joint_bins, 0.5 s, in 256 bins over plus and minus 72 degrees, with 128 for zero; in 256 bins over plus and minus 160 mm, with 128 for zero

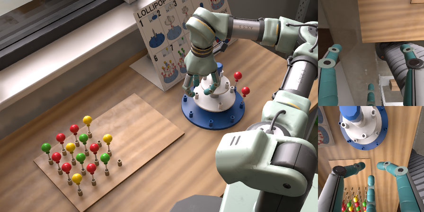R joints 85 104 -82 115 -125 113 35, 261 -559 947, 0 0 -100, -48 88 0, 33, tips 0 -24 146, 21 12 147, -22 13 146. L joints 115 41 -90 113 -107 121 -58, 415 180 1103, 0 0 -100, 0 -100 0, 142, tips 0 82 147, 71 -41 147, -71 -41 147. Torso joints 340. Base. Camera 87 349 1887, 21 -64 -74, -95 -31 0

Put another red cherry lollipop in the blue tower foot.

124 95 131 115 124 129 129 61 128 128 128 128 128 128 128 128 128 128 128 128 128 128 128 128 255 128 128 128 128 128 128 128 128 128 128 128 128 128
